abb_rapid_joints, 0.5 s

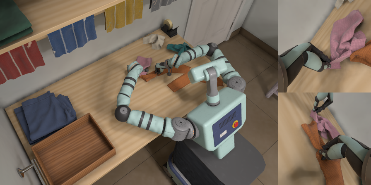R joints 112 47 -65 110 91 -99 99, 588 7 815, 2 1 -100, 94 33 2, 0, tips 19 44 101, 20 55 108, 4 32 99. L joints 109 70 -67 100 95 -81 70, 680 172 828, 1 -1 -100, -98 21 -1, 0, tips 11 -29 104, 18 -39 104, 4 -40 105. Torso joints 42. Base. Camera -118 731 2052, 44 -35 -83, -60 -80 2
T_ROB_R: MoveAbsJ [111.7,47.3,-64.8,110.1,91.0,-99.5,99.2], vmax, fine, tool0;
T_ROB_R: g_MoveTo 0.0;
T_ROB_R: Set_thumb [19.4,44.3,101.1];
T_ROB_R: Set_index [19.9,55.3,108.4];
T_ROB_R: Set_middle [4.2,31.9,99.5];
T_ROB_L: MoveAbsJ [108.9,69.9,-66.6,99.5,95.0,-81.4,70.2], vmax, fine, tool0;
T_ROB_L: g_MoveTo 0.0;
T_ROB_L: Set_thumb [10.5,-28.6,104.4];
T_ROB_L: Set_index [17.9,-38.8,104.4];
T_ROB_L: Set_middle [3.5,-40.2,104.7];
Set_torso [41.6];
Set_base [0.0,0.0,0.0];

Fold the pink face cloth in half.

T_ROB_R: MoveAbsJ [111.3,47.1,-65.4,109.7,91.1,-99.5,99.0], vmax, fine, tool0;
T_ROB_R: Set_thumb [17.6,66.9,85.8];
T_ROB_R: Set_index [14.4,18.2,91.7];
T_ROB_R: Set_middle [4.4,30.6,98.8];
T_ROB_L: MoveAbsJ [108.2,71.3,-66.0,99.0,95.7,-80.6,67.8], vmax, fine, tool0;
T_ROB_L: Set_thumb [17.4,-64.0,85.5];
T_ROB_L: Set_index [14.0,-16.7,90.4];
T_ROB_L: Set_middle [4.4,-30.1,98.2];
Set_base [0.1,0.1,0.0];
